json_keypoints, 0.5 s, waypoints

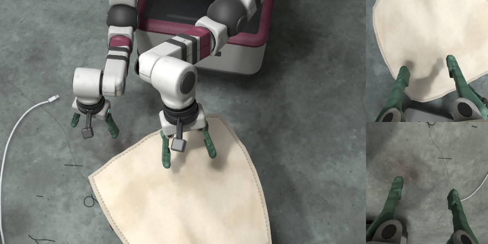R 494 -228 139, 4 -8 -100, -8 -99 7, 100. L 623 56 350, 29 17 -94, 40 -92 -5, 84. Camera 1052 141 1297, -47 -10 -88, -20 98 -1
{"right": {"points": [488.5, -218.6, 258.5, 498.2, -168.2, 134.5, 489.1, -287.5, 143.3]}, "left": {"points": [588.4, 35.1, 462.7, 643.7, 8.2, 347.3, 602.2, 103.4, 352.0]}}

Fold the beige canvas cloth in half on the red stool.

{"right": {"points": [489.4, -219.5, 258.4, 497.6, -167.8, 134.9, 489.8, -287.3, 142.7]}, "left": {"points": [563.8, 111.0, 486.6, 610.0, 82.0, 370.4, 620.2, 170.7, 387.9]}}
